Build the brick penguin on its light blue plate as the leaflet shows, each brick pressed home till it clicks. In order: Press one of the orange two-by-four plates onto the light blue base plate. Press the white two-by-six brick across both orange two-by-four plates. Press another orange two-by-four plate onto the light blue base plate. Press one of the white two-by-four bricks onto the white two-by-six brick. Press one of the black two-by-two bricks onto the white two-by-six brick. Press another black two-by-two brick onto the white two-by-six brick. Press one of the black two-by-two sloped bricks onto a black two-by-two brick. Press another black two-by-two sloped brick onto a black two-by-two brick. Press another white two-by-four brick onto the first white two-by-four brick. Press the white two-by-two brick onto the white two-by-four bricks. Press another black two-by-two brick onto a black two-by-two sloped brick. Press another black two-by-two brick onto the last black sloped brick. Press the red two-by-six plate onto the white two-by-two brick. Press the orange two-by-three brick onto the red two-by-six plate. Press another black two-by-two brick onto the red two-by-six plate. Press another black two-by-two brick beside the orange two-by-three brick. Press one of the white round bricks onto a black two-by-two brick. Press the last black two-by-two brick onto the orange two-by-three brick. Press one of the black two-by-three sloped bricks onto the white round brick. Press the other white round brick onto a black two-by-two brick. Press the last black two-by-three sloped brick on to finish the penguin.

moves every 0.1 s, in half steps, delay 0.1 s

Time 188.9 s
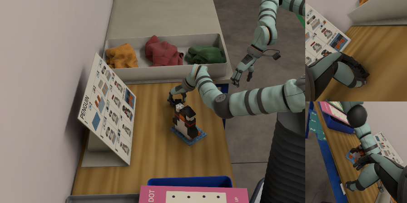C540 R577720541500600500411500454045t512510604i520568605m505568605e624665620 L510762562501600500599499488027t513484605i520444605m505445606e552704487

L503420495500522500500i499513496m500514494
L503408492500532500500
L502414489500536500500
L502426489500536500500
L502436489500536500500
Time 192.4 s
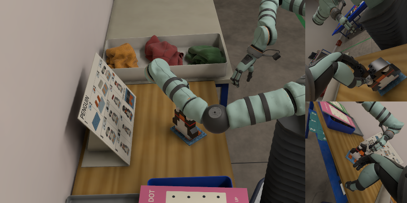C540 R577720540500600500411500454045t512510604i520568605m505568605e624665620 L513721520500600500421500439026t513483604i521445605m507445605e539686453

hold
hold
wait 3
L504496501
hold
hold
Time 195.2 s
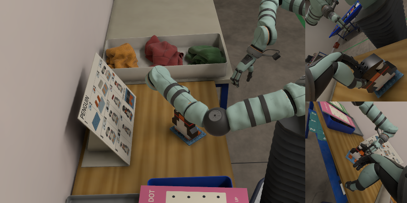C540 R577720541500600500411500454045t512510604i520568605m505568605e624665620 L514729520500600500419500442030t513487605i520444605m505445605e540690453

L511454488t500508500i500487500m500486500
L526452462t500512499i500483500m500482500
L539460435t500508500i500487500m500486500
L547472418t500503500
L552482415
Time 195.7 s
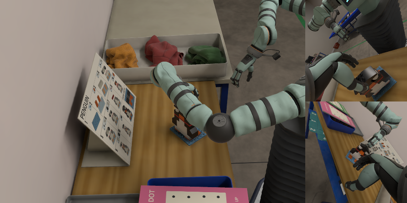C540 R577720541500600500411500454045t512510604i520568605m505568605e624665620 L519720511500600500419500442058t513498604i520428605m505427605e540686442

L551488416
L550492418
L551496416
L551498416
L551502416
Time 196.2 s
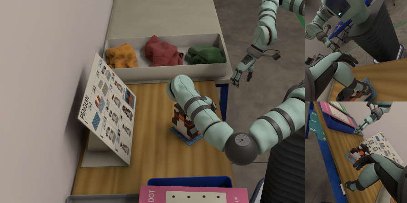C540 R577720540500600500411500454045t512510604i520568605m505568605e624665620 L534717486500600501419500442060t512497605i520425605m505425605e551681416

L550508418
L543514432
L532516452
L518508473
hold
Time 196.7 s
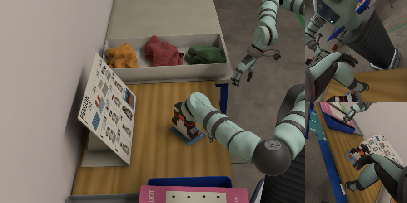C540 R577720540500600500411500454045t512510604i520568605m505568605e624665620 L544721468500600501419500442060t512497605i520425605m505425605e565670399

L503498499
hold
hold
hold
hold
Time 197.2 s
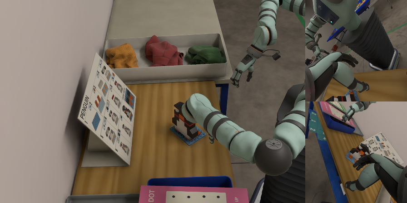C540 R577720540500600500411500454045t512510604i520568605m505568605e624665620 L544721467500600500419501442060t512497605i520425605m505425605e566669398

hold
hold
hold
hold
hold
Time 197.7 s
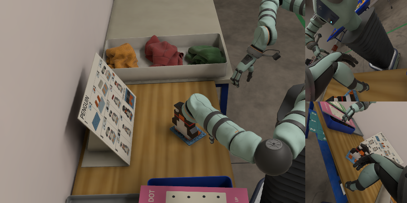C540 R577720540500600500411500454045t512510604i520568605m505568605e624665620 L544721467500600500419500442060t512497605i520425605m505425605e566669398

done
